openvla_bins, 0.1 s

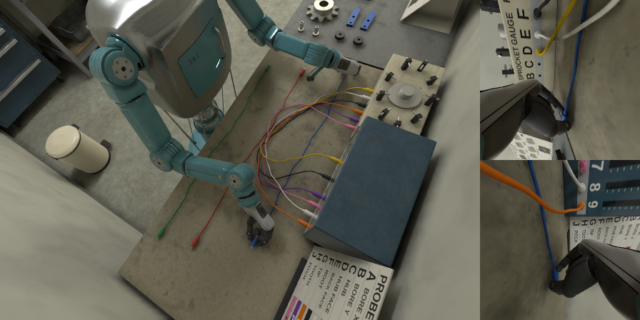R 51 255 770, -24 86 45, 85 41 -34, 10, tips 13 29 124, 16 65 125, 6 43 74. L 443 -369 969, 48 -30 82, -84 -42 34, 10, tips 13 -29 124, 15 -65 125, 7 -43 74. Base. Camera 821, -13 -37 -92

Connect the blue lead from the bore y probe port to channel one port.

128 128 128 128 128 128 11 128 130 128 128 126 128 128 128 128 128 128 128 128 128 128 9 128 126 128 128 130 128 128 128 128 128 128 128
